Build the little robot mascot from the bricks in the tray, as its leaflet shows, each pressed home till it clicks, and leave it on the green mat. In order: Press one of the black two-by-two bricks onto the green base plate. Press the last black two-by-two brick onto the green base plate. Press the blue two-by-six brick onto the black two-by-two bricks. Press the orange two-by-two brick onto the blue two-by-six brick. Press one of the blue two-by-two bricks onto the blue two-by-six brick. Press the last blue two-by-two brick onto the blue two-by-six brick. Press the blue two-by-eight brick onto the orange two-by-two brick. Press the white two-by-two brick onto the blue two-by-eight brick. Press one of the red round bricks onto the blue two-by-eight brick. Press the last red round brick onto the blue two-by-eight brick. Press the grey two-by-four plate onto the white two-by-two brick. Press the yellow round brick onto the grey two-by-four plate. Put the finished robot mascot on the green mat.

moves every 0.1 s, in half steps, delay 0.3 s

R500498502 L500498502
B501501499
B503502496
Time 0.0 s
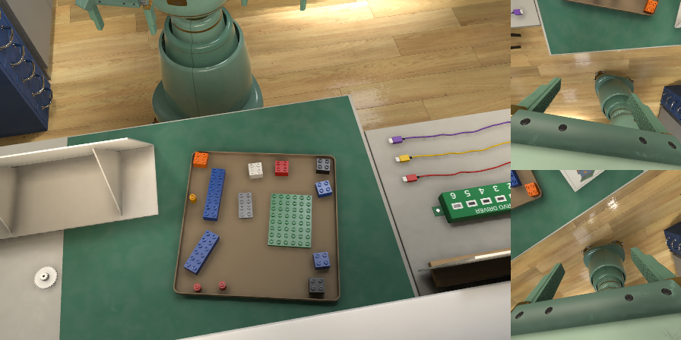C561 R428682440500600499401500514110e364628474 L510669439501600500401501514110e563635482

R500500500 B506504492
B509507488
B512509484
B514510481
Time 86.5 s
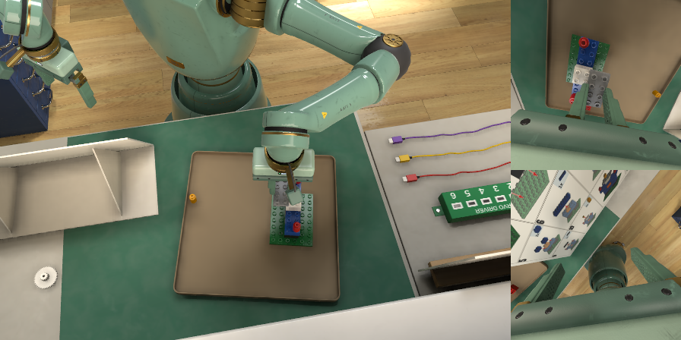C561 R399693405500600500414500552110e351637459 L515712353500600500400500506024e563671405

L502514500
hold
hold
hold
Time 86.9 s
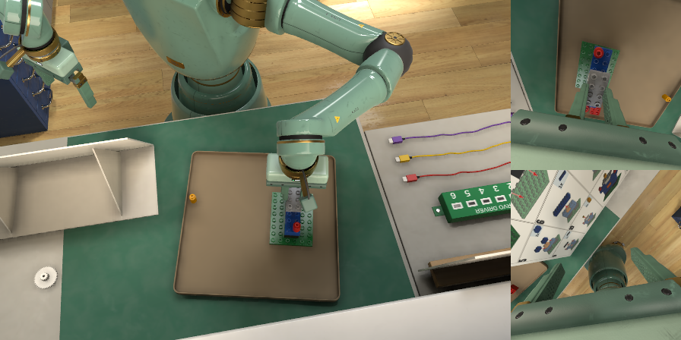C561 R399694405500600500414500552110e351637459 L519715351502600501400502507024e563672406

L500502502
L500504502
L500504502
L500504502
L500504502
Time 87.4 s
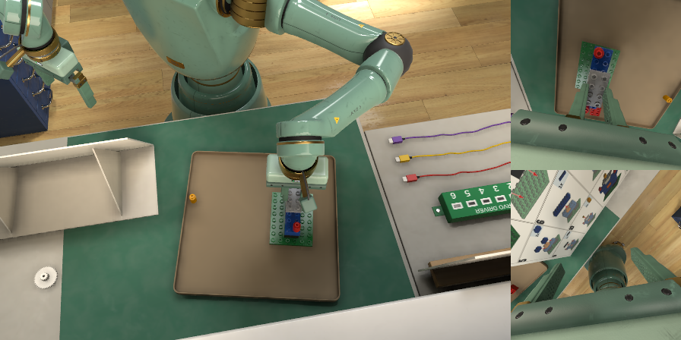C561 R399694405500600500414500552110e351637459 L519716352502600501400501507024e563672406

L500506500
L502512500
L502518502
L502518502
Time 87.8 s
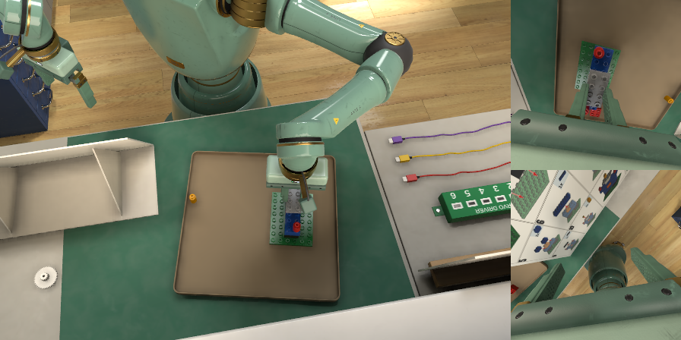C561 R399693405500600500414500552110e351637459 L519717352501600501400501507024e564672406

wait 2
L502506502
L500500502
L500498502
L500498502500500500514
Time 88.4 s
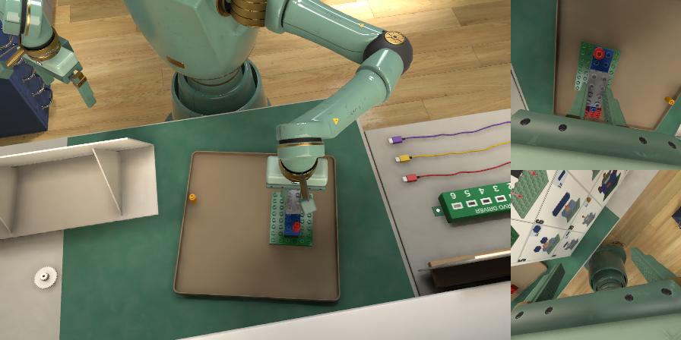C561 R399694406500600500414500552110e351637459 L519718352501600500400501507024e564672406

L500498502500500500505
L500496502
L500490500
L498482500
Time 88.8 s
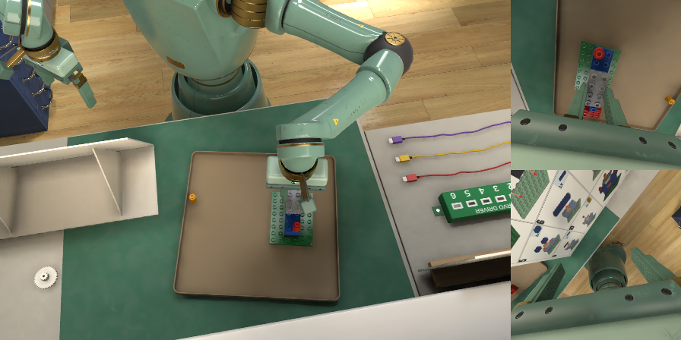C561 R399693405500600500414500552110e351637459 L519718352501600500400501507038e564672406

L485474505
L465474511
L440494516
L419518522500502500484
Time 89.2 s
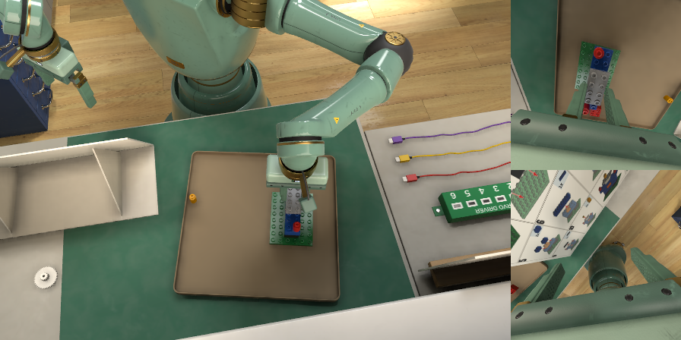C561 R399693405500600500414500552110e351637459 L518715352501600500400501507029e563672405

L411530524
L409532524500502502500e465490458
L409532524e459486457
L409528524e453490456
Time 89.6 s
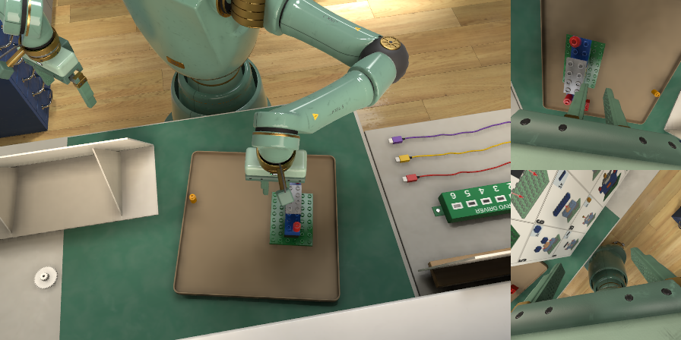C561 R399694405500600500414500552110e351637459 L504716355502600500400502508013e558670399

L409530524500502502500
L409530524
L411530524
L416530521
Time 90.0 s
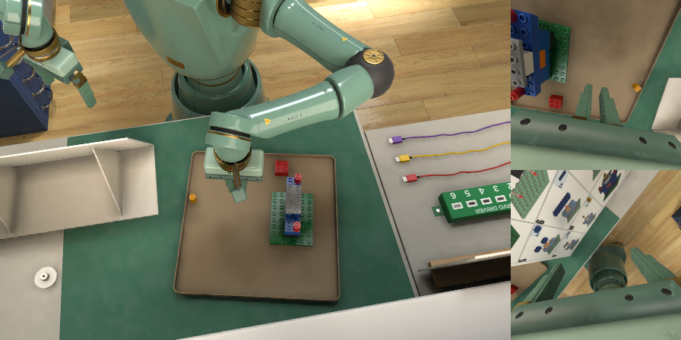C561 R399693405500600500414500552110e351637459 L484722360502600500400502509013e547668389

L434534517499502504500
L454538513
L475534507
L490526502
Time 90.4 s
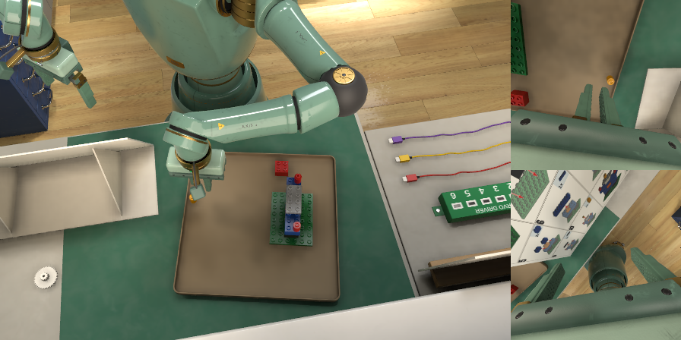C561 R399694405500600500414500552110e351637459 L466729364501600500400501509013e534669380

L498514500
hold
hold
hold
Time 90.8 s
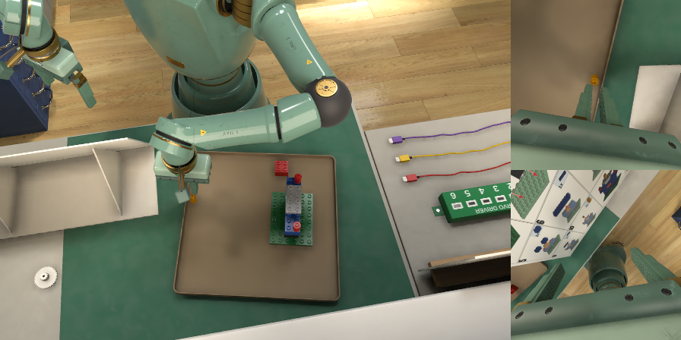C561 R399694405500600500414500551110e351637459 L461736365500600500400500510013e531672379

L503506495
L506514491
L505518493
L502516498
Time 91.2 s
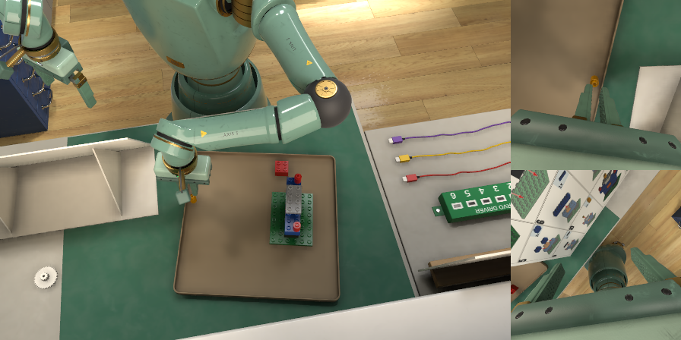C561 R399694405500600500414500552110e351637459 L461737365500600500401500510013e531672379

L500510500
hold
hold
L500502500500500500486
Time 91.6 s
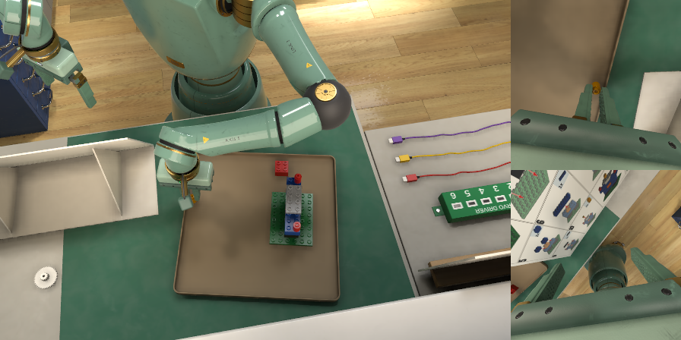C561 R399693405500600500414500552110e351637459 L462740364500600500401500510013e531674379

hold
hold
hold
hold
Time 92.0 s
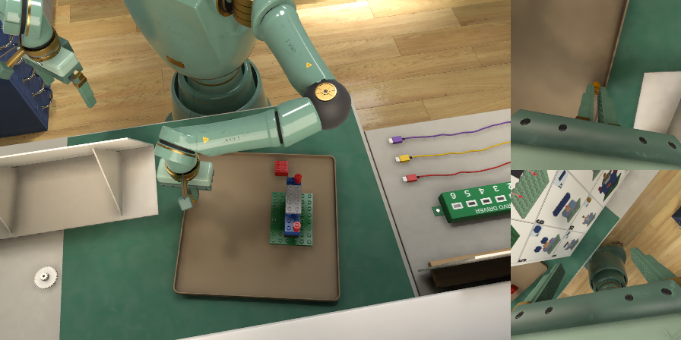C561 R399694405500600500414500552110e351637459 L462740364500600500401500510008e531674379

hold
L500488502
L504472501
L518452496
L535440491
L562442484502498498500
L586450479
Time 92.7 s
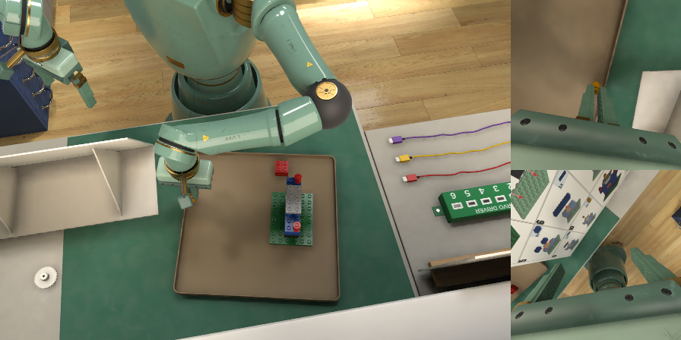C561 R399694405500600500414500552110e351637459 L462736364500600500401500510008e533672380

L597454477
L599454476500498498500
L599456474
L599456474502498498500
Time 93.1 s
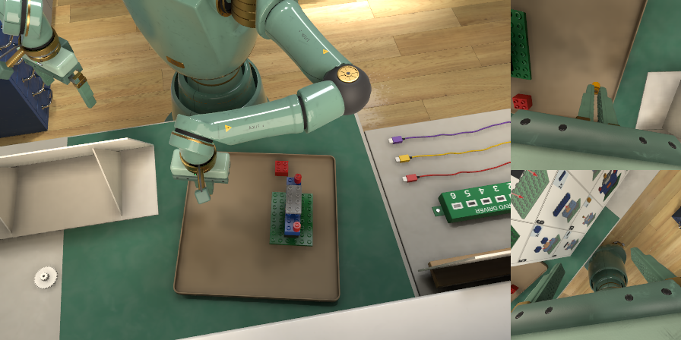C561 R399694405500600500414500552110e351637459 L477724360500600500400500509008e546669388

L597456475502498498500
L595458477
L586464479499498496500
L572474482
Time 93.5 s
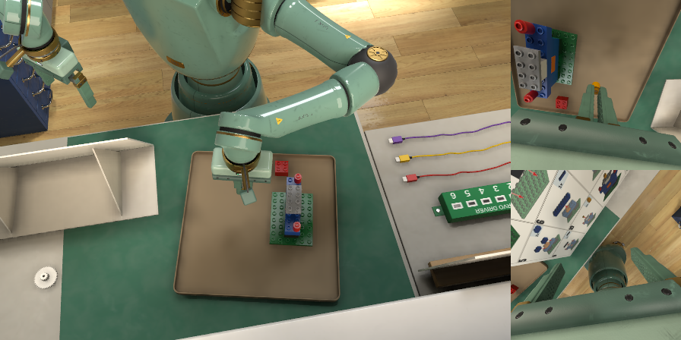C561 R399694405500600500414500552110e351637459 L498715355500600501400500508008e557669398

L546494487
L523512493
L508512498
L502504502
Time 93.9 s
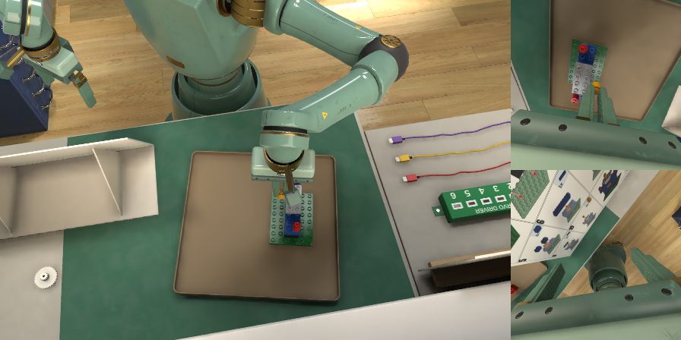C561 R399694405500600500414500552110e351637459 L515708351501600501400501507008e561670403

L500500502
hold
hold
L500502502
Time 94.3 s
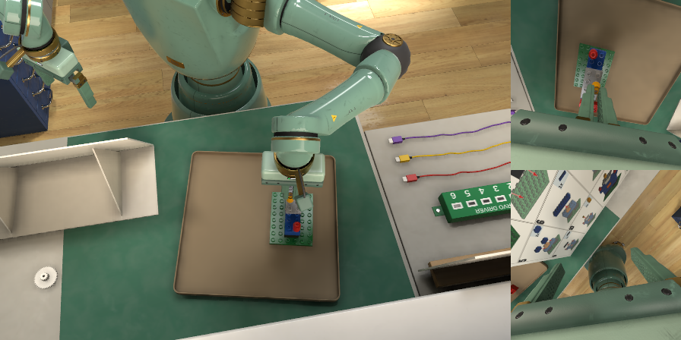C561 R399694405500600500414500552110e351637459 L517710350502600501400502507008e562670403

L500506502
L500506502
L500504502
L502504500
L502504500
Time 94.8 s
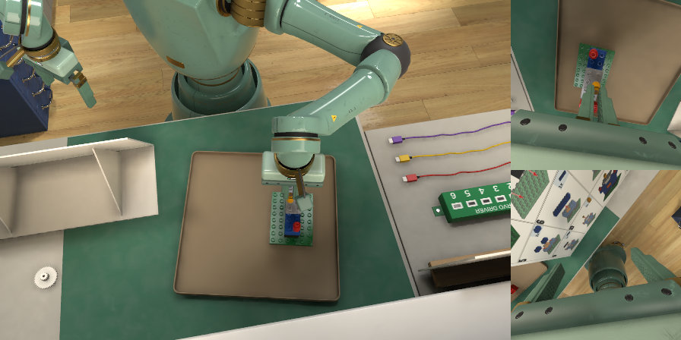C561 R399694405500600500414500552110e351637459 L517711350501600501400501507008e562671404

L500508500
L500514502
hold
hold
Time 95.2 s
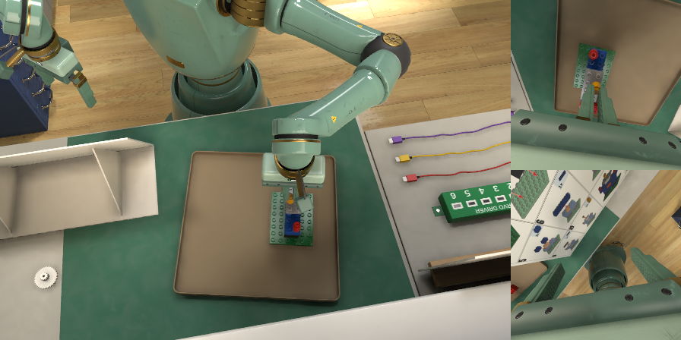C561 R399693405500600500414500552110e351637459 L517712350501600501400501507008e562671404

L500506500
L498498500
L498496500
L498494500
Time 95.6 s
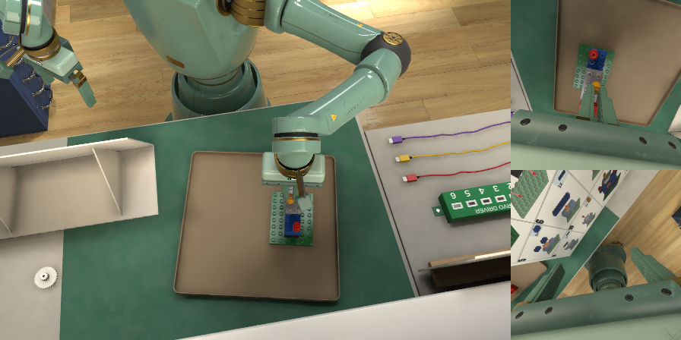C561 R399694406500600499414500552110e351637459 L517712350501600500400501507008e562671404

hold
L500500500
hold
L500502502
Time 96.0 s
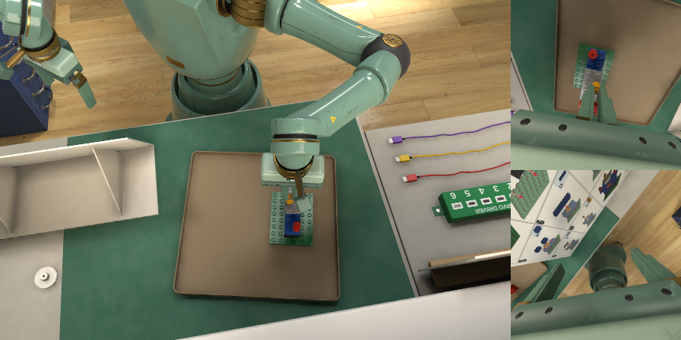C561 R399693405500600500414500552110e351637459 L516711350502600501400501507008e562670403

hold
L502500500
L502500500
hold
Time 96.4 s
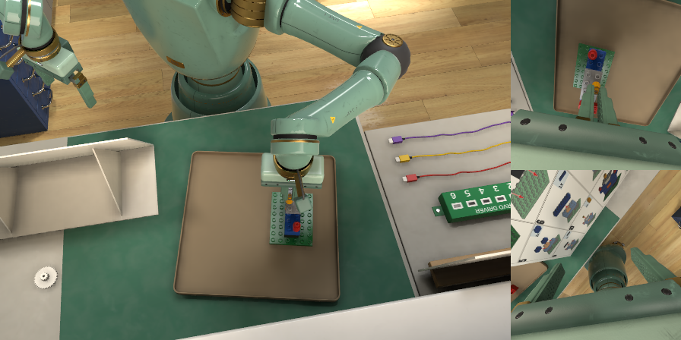C561 R399693405500600500414500552110e351637459 L516712350502600501400502507008e562671403

hold
hold
L498498502
hold
L500500502
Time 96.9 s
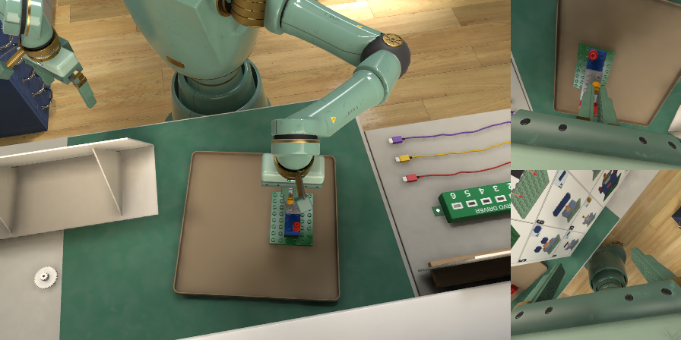C561 R399694405500600500414500552110e351637459 L517712350502600501400502507008e562671403

L500502500
L500508500
L500512502
hold
hold
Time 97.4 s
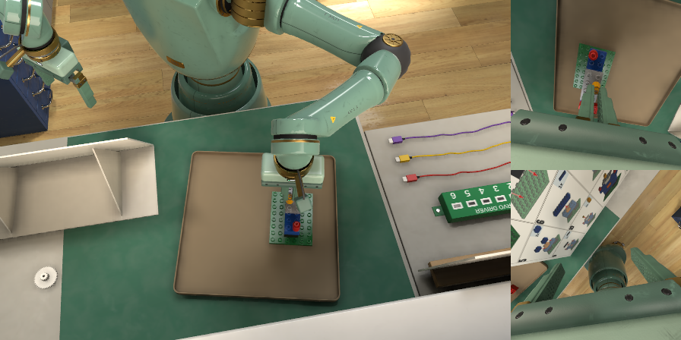C561 R399693405500600500414500552110e351637459 L516712350502600501400502507008e562671403

L500502502
L500498502
hold
L500498502500500500533
hold
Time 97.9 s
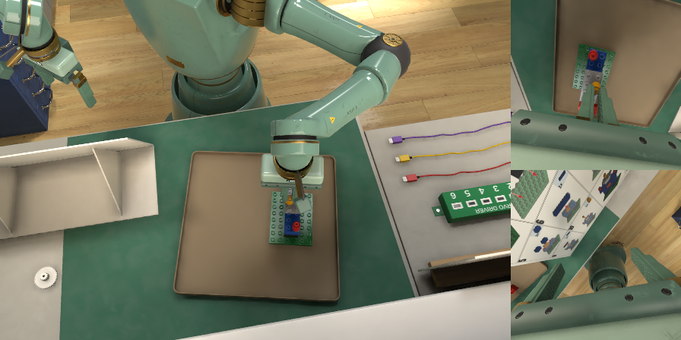C561 R399694405500600500414500552110e351637459 L516713350502600501400502507008e562671404

hold
hold
L502500502
L510514508
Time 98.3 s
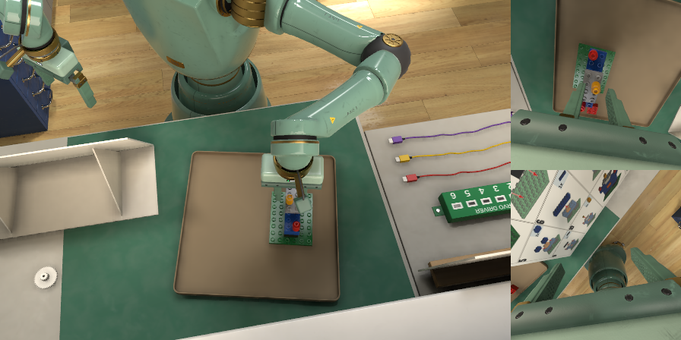C561 R399693405500600500414500552110e351637459 L516713350502600501400501507041e562671404

L517532513500500502500
L514548509498500502500
L507554505498502502500
L500548502
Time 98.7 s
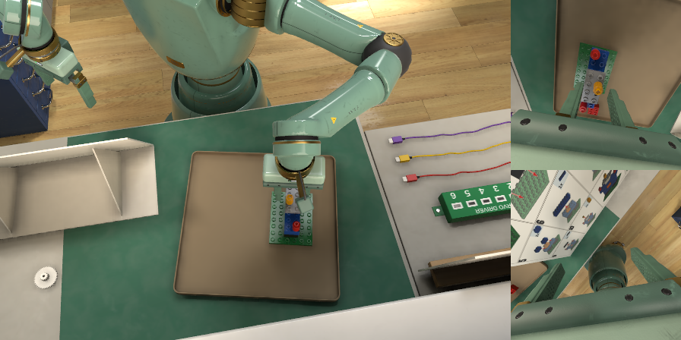C561 R399694405500600500414500552110e351637459 L518716352501600501400501507041e563671406

L498532500
L500516500498500500500
hold
hold
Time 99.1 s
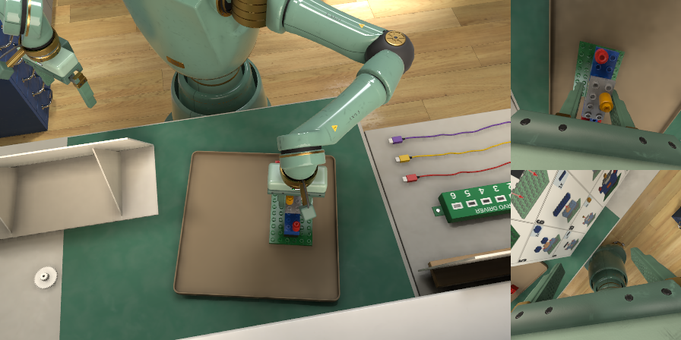C561 R399694405500600500414500552110e351637459 L519727352500600501400500508041e565672407

L500498502500500500460
hold
hold
hold
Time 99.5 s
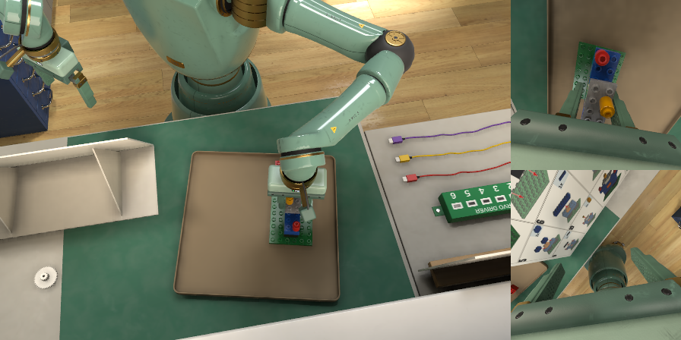C561 R399694405500600500414500552110e351637459 L519727352500600500400500508031e565672408

hold
L500488500
L502474500
L509458496
L524448489500498500500e500502502
L552462473500492500500e503504504
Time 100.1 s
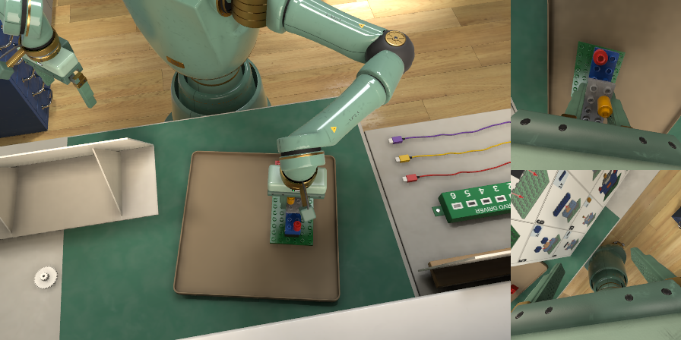C561 R399694405500600500414500552110e351637459 L519726352500600500400500508031e565672408

L576482460500488500500e503504505
L587494454500486500500e502500502
L589498454498486498500e498498498
L589498454498486498500e495498493
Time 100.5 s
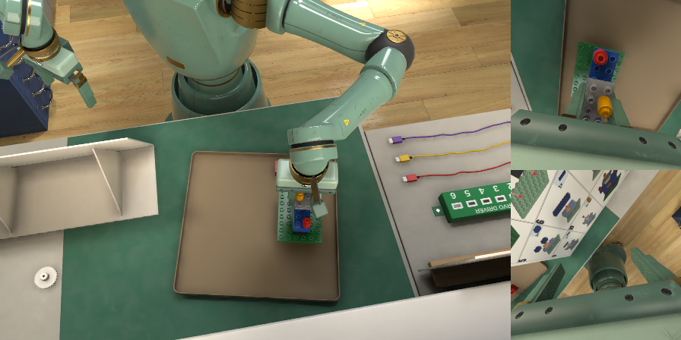C561 R399694405500600500414500552110e351637459 L527717348500600500400500504031e565673408

L589500454498486498500
L587506454498486498500
L579514458500486498500
L559528468
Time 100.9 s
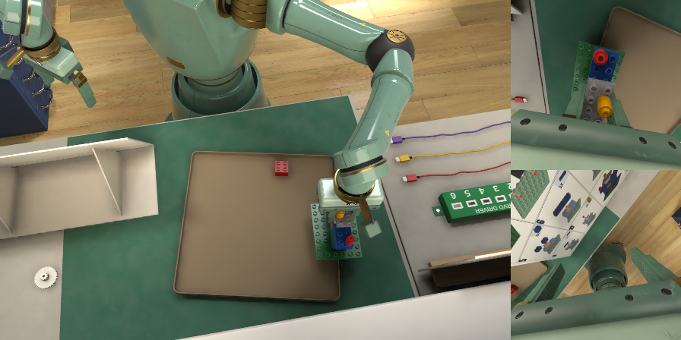C561 R399694405500600499414500552110e351637459 L546717338499600501400499494031e564672407

L537540480497496496500
L517538493
L506530499
L502520500
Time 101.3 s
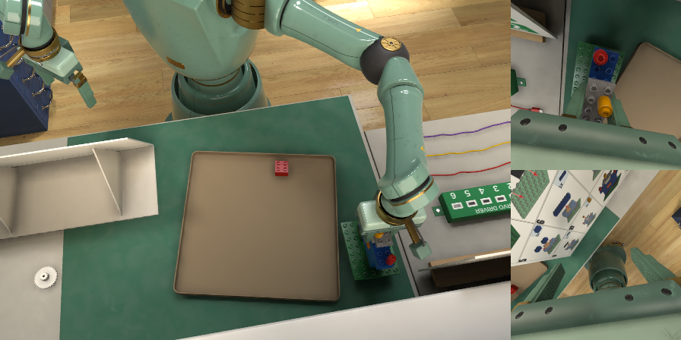C561 R399694405500600500414500552110e351637459 L561722331499600501401499486031e561672402

L500514500
hold
hold
hold
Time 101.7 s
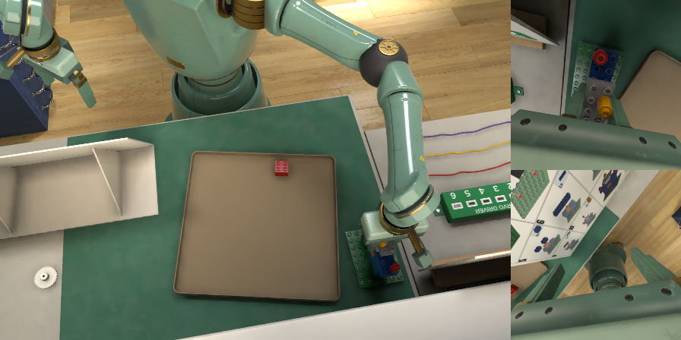C561 R399694405500600500414500552110e351637459 L562728330500600500401500485031e561673402

L500500502
L500498502
L500496502
L500496502500500500515
L500498500500500500509
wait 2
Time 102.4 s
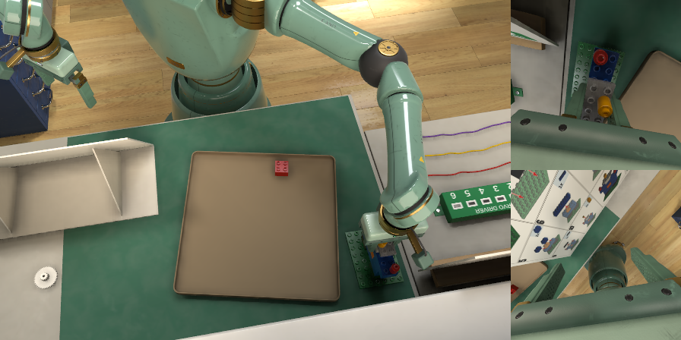C561 R399694405500600500414500552110e351637459 L562728330500600500401500485031e561673402

L500496502
L498490502
L500478502
L500458502
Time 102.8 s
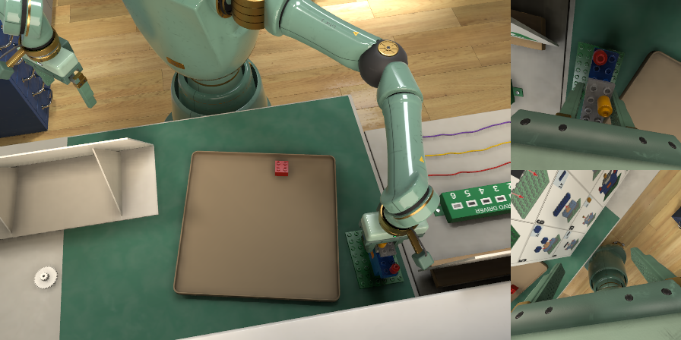C561 R399694405500600500414500552110e351637459 L562728330500600500401500485040e561673402

L497436505500500500540
L486420511500500500540
L470414522500500500540
L451430538502500500530
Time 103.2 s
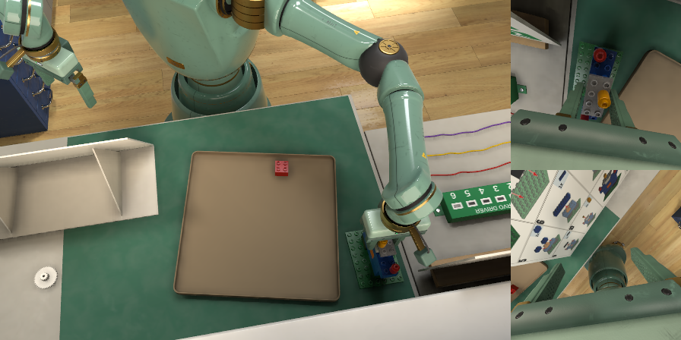C561 R399694405500600500414500552110e351637459 L562721330500600500401500485041e561672402

L434452550
L434474550
L443488544502500502500
L456496533
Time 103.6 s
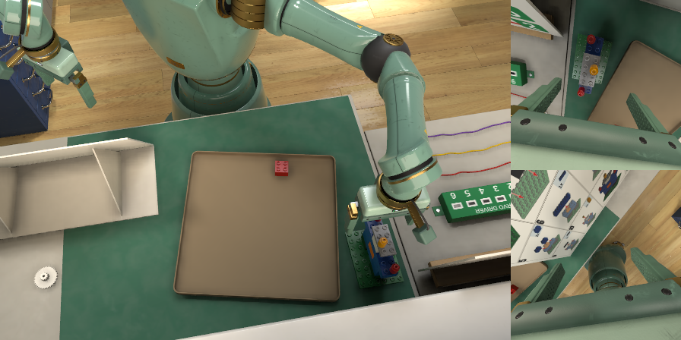C561 R399694405500600500414500552110e351637459 L554705336501600499401500485110e563671405

L470496522
L484498513
hold
hold
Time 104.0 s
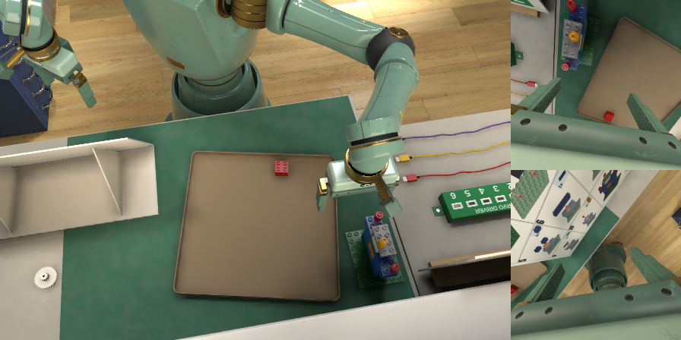C561 R399694405500600500414500552110e351637459 L543703343501600499401501485110e565671408

hold
hold
hold
hold
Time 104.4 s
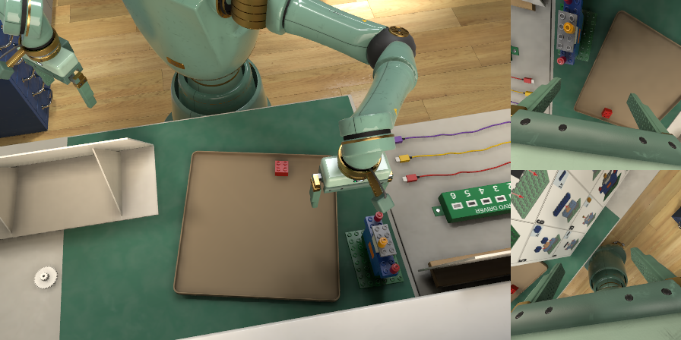C561 R399694405500600500414500552110e351637459 L542703344500600500401500485110e565671408

hold
hold
hold
hold
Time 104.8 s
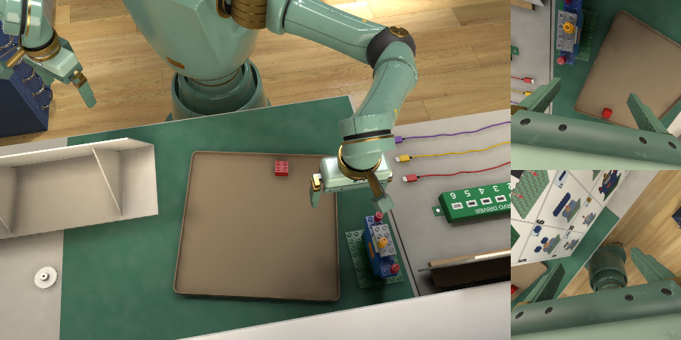C561 R399694405500600500414500552110e351637459 L542703344500600500401500485110e565671408

hold
